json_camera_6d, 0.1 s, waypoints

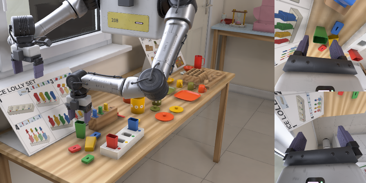R -410 -74 1250, -1 93 38, 88 19 -44, 94. L -247 112 1429, -2 92 38, 94 15 -31, 63. Base. Camera 747, 1 -92 -38
{"right": {"position": [-0.410, -0.074, 1.250], "rotation": [0.475, -0.328, 0.816, 0.880, 0.192, -0.435], "gripper": 0.094}, "left": {"position": [-0.247, 0.112, 1.429], "rotation": [0.347, -0.352, 0.869, 0.938, 0.148, -0.314], "gripper": 0.063}, "base": [0.000, 0.000, 0.000]}

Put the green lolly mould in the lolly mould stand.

{"right": {"position": [-0.410, -0.074, 1.250], "rotation": [0.475, -0.328, 0.816, 0.880, 0.192, -0.435], "gripper": 0.094}, "left": {"position": [-0.247, 0.115, 1.430], "rotation": [0.354, -0.347, 0.868, 0.935, 0.145, -0.323], "gripper": 0.063}, "base": [0.000, 0.000, 0.000]}
